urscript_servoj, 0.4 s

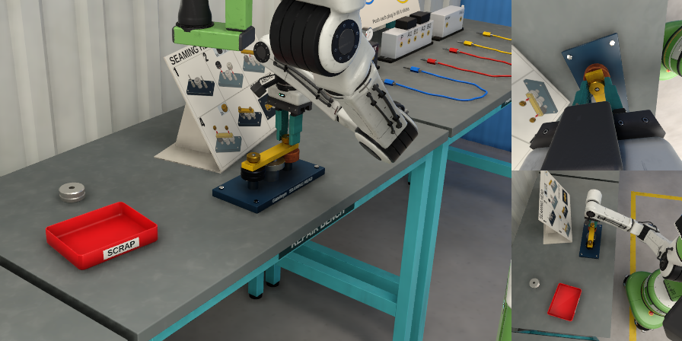R joints -66 -46 104 106 48 -111 93, 511 -467 101, 0 0 -100, -91 42 0, 29. Torso joints 483. Base. Camera 28 1107 797, 30 -85 -43, -94 -34 1
servoj([-1.1517, -0.7994, 1.8110, 1.8465, 0.8388, -1.9352, 1.6272])
rq_move(176)
set_torso([0.483])
set_base([0.000, 0.000, 0.0000])

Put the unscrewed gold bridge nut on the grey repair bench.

servoj([-1.0913, -0.9729, 1.6243, 1.8696, 1.0016, -1.7812, 0.8418])
rq_move(198)
set_torso([0.482])
set_base([0.000, 0.000, 0.0004])
